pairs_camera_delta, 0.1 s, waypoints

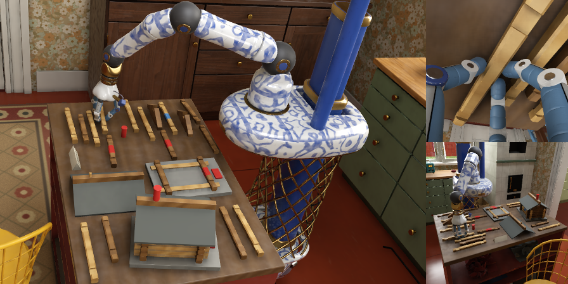R -409 -91 1866, -29 80 52, -92 -8 -39, 18, tips 0 -22 147, 12 8 145, -12 8 145. Base. Camera 1077, 17 -80 -57

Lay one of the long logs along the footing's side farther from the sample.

position x=+6 y=-15 z=-13 grip=-15 thumb thumb_x=+0 thumb_y=+5 thumb_z=-3 index index_x=+0 index_y=-5 index_z=-1 middle middle_x=-1 middle_y=-4 middle_z=-1 | base forward=+0 left=+0 turn_left=+0.0
